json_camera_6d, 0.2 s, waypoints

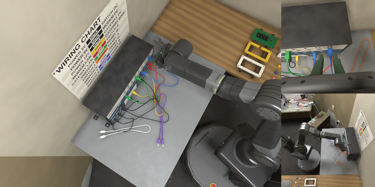R 65 -174 999, -44 -1 90, 51 -82 25, 23. Base. Camera 1878, -1 -30 -95
{"arm": {"position": [0.065, -0.174, 0.999], "rotation": [-0.734, -0.571, -0.369, 0.515, -0.821, 0.247], "gripper": 0.023}, "base": [0.000, 0.000, 0.000]}

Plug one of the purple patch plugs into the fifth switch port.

{"arm": {"position": [0.075, -0.134, 0.975], "rotation": [-0.766, -0.515, -0.385, 0.446, -0.857, 0.259], "gripper": 0.023}, "base": [0.000, 0.000, 0.000]}
